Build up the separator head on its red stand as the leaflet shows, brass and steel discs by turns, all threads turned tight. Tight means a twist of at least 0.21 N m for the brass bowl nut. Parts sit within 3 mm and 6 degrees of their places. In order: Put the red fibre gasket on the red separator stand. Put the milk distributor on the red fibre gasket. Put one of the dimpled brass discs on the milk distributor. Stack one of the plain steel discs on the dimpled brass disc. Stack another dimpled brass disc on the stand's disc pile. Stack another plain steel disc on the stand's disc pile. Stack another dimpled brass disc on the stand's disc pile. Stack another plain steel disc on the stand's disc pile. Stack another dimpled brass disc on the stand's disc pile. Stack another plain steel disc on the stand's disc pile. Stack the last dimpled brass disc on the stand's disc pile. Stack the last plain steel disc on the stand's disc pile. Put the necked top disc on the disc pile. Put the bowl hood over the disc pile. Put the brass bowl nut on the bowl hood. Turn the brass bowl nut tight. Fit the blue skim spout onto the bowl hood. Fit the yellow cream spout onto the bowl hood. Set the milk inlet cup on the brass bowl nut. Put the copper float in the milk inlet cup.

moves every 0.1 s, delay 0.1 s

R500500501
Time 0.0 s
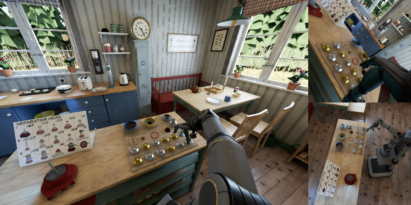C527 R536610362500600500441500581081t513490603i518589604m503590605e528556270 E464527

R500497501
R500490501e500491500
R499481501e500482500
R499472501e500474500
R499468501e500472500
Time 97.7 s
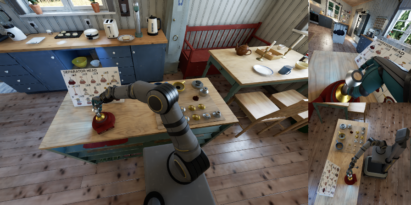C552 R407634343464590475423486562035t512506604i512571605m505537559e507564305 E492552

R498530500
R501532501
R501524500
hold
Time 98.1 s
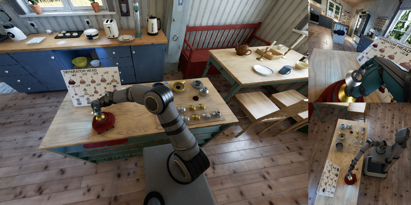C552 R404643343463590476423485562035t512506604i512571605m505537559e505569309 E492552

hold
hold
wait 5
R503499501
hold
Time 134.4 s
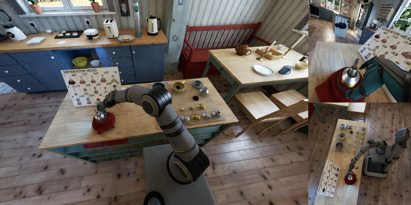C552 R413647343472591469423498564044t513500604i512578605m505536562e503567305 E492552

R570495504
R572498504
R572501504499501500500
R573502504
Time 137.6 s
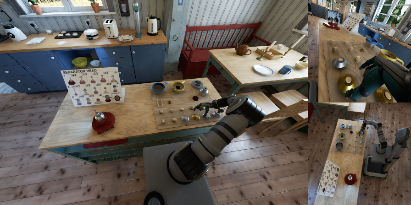C553 R585667354469591471429498570044t513501604i512578605m505536562e581581300 E492552

hold
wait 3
R498500500
hold
hold
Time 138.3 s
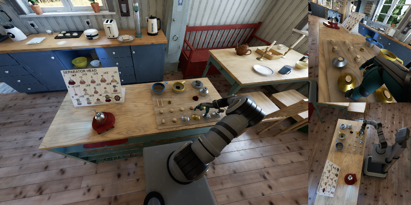C553 R585667354469591471429498570044t513501604i512578605m505536562e582581300 E492552

hold
hold
R495505496
R491510493
R489515491499500500500
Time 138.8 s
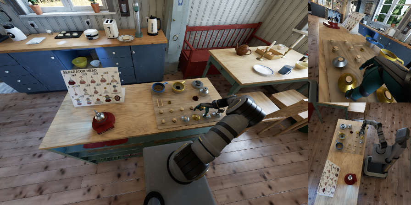C553 R585668354469591471429498570044t513501604i512578605m505536562e582581300 E492552

R491517492
R495519495
R497520497
R499515499
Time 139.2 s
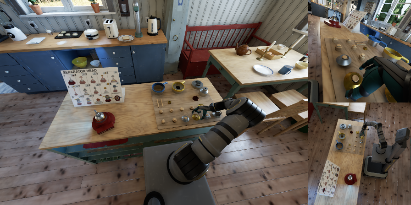C553 R582673351469591471429499571044t513501604i512578605m505536562e582581300 E492552

hold
hold
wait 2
Rt499506500i500494500
hold
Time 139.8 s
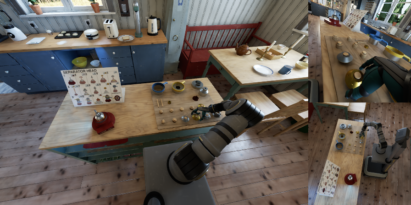C553 R582676351469591471429499570044t513501604i512578605m505536562e583583301 E492552

Rt500506500i500494500
Rt500505500i500494500
Ri500494500
Rt500502500i500497500
Ri501498500m500500498
hold
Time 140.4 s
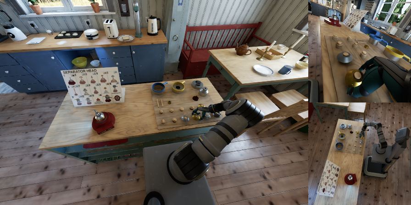C553 R582676351469591471429499570035t512506604i512571605m505536562e583583301 E492552

Rm500500498
hold
hold
R500491500
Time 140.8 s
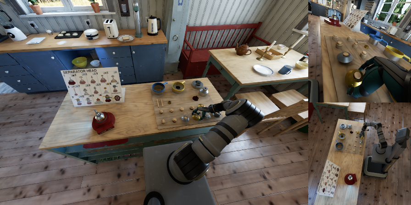C553 R582676351469591471429499570035t512506604i513571605m505537560e583583301 E492552

R499483500
R494478500
R486479500
R471480499500499501500
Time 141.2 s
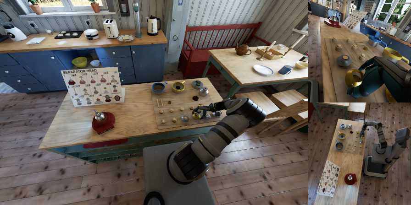C553 R582672351470591471429499571035t512506604i513571605m505537560e582581300 E492552

R456480499501499501500
R443479498
R435480497501499501500
R431481497t501502500m500500499
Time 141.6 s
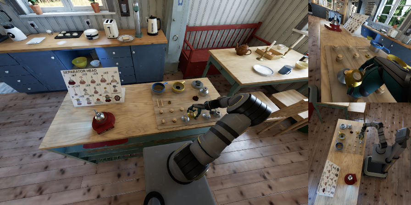C553 R567665351469591471429498570035t512506604i513571605m505537560e577572297 E492552

R429481497501499502500
R429482497501498502500
R429482497
R429483497501498502500
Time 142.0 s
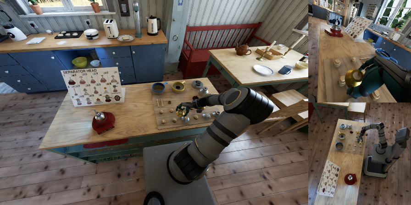C553 R545659349469591472428496569035t513506604i513571605m505537559e568563295 E492552

R429484497
R429485497501499502500
R429485497501499502500
R429485497
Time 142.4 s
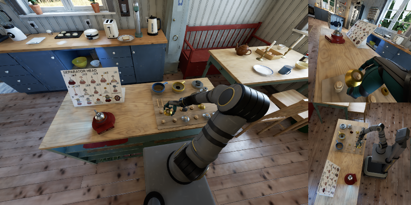C553 R525654348468591472427495568035t513506604i513571605m505537559e559557293 E492552

R429485497501499502500
R429486497
R429486497501499502500
R429486497501499502500
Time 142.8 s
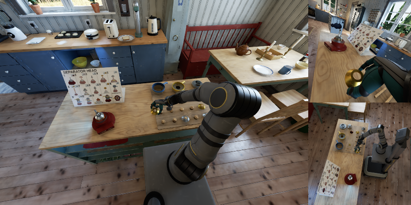C553 R499649347467590473426493567035t513506604i513571605m505537559e551554292 E492552

R429486497502499502500
R429486497
R429487497502499501500
R428487497501499502500
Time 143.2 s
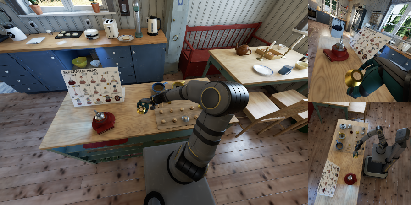C553 R476645346466590474425491566035t513506604i513571605m505537559e545554294 E492552

R428488498501498502500
R428488498501499502500
R428489498502499502500
R428489498
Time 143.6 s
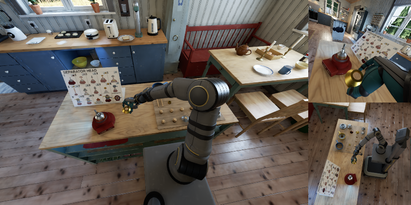C553 R452641345465590474424490564035t513506604i513571605m505537559e538556300 E492552

R428490498502499502500
R428491498
R428493498502499501500
R429495498502499501500
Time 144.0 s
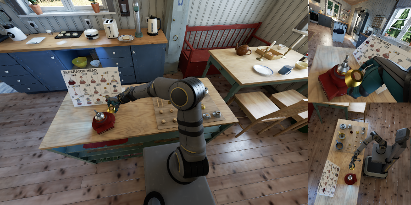C553 R429638343464590474424488563035t513506604i513571605m505537559e525559304 E492552

R432498498
R444502499
R458507499501500501500
R475515501
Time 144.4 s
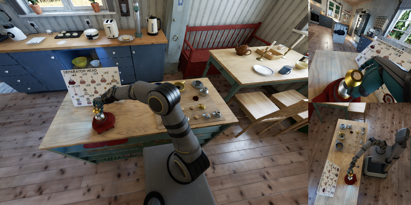C553 R408638342464590475423487562035t513506604i513571605m505537559e508565303 E492552

R489522502501500501500
R497530502
R500532501
R501525501
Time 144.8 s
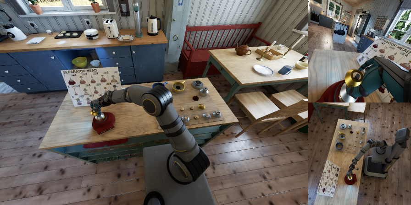C553 R403645342463590475423486562035t513506604i513571605m505537559e503571306 E492552

hold
hold
hold
hold
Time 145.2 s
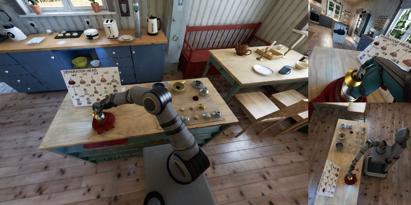C553 R403650342463590475423485562035t513506604i513571605m505537559e503574309 E492552

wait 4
R502499500
R503499500
hold
R502499501
hold
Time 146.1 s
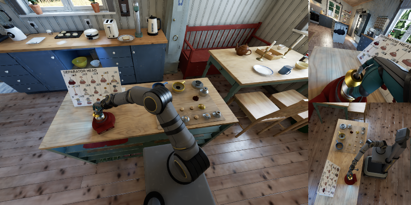C553 R404650342463590476423485562035t513506604i513571605m505537559e503574309 E492552

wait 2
R501501500
R501502501500500501500
R501503501
R501502501
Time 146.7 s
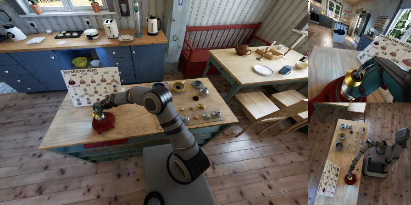C553 R403651342463590476423485562035t513506604i513571605m505537559e503574310 E492552

R500502501
R500502501
R500502501
R500503501
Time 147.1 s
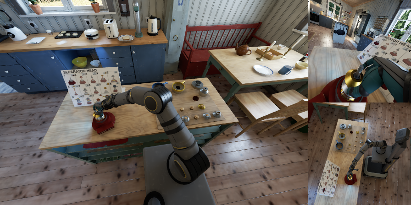C553 R403652343463589475423485562035t513506604i513571605m505537559e504575311 E492552

R501506500498500497500
R501507501495500494500
R500509500493500492500
R500509501493500491500
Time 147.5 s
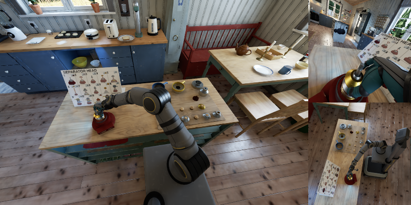C553 R403654343465590474423488562035t513506604i513571605m505537559e502576310 E492552

R501509500495500493500
R501508500
hold
hold
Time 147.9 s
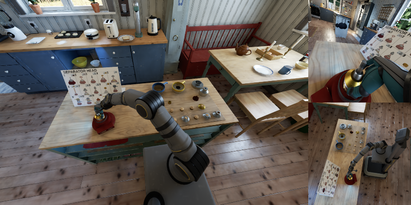C553 R403657343472591468422498563035t513506604i513571605m505537559e496578306 E492552

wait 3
Rt501501500i500499500
Rt499500500i500499500
Rt500499500i500501500
Rt500498500i500502500
Rt500497500i500503500
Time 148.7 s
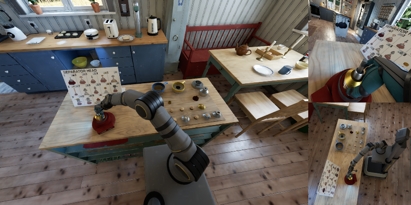C553 R403657342473591468422499563037t513505604i513572605m505537559e496578306 E492552

Rt500497500i500503500
Rt500496500i500505500m500500501
Rm500500502
Rm500500503
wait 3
R501496501
R502489501
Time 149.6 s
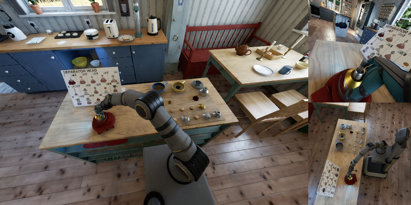C553 R403657342473591468422499563045t513500604i513578605m505536562e496578306 E492552

R507485502
R516486505
R531491510500501500500e520484502
R546495514e530481507
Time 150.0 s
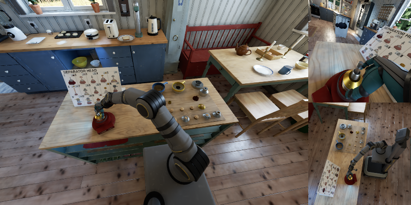C553 R406654343473591468422499563045t513500604i513578605m505536562e497576305 E492552

R558498517e539480510
R566500518500501500500e545481512
R570502518e547484510
R571503516499501500500
